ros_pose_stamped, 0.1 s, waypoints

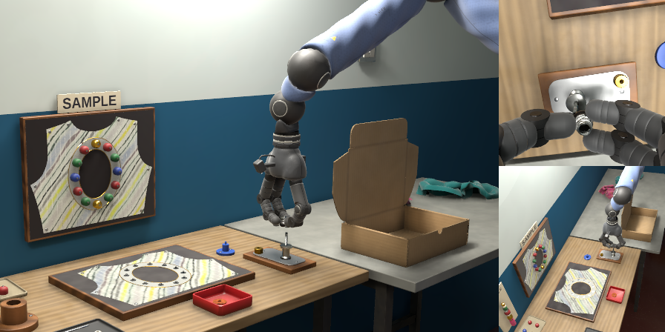R 735 36 91, 0 -1 -100, 90 -43 0, 7, tips 0 -17 158, 15 13 160, -15 12 160. Camera 10 1419 526, 50 -84 -19, -86 -51 2
pose: {position: {x: 0.7347, y: 0.0361, z: 0.0914}, orientation: {x: 0.846, y: 0.533, z: -0.001, w: 0.002}}
gripper: {position: 0.0066}
thumb: {thumb_x: 0.0000, thumb_y: -0.0167, thumb_z: 0.1582}
index: {index_x: 0.0152, index_y: 0.0125, index_z: 0.1602}
middle: {middle_x: -0.0152, middle_y: 0.0122, middle_z: 0.1600}

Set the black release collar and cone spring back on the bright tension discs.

pose: {position: {x: 0.7265, y: 0.0382, z: 0.0854}, orientation: {x: 0.837, y: 0.548, z: -0.001, w: 0.002}}
gripper: {position: 0.0000}
thumb: {thumb_x: 0.0000, thumb_y: -0.0141, thumb_z: 0.1568}
index: {index_x: 0.0152, index_y: 0.0109, index_z: 0.1592}
middle: {middle_x: -0.0152, middle_y: 0.0106, middle_z: 0.1591}
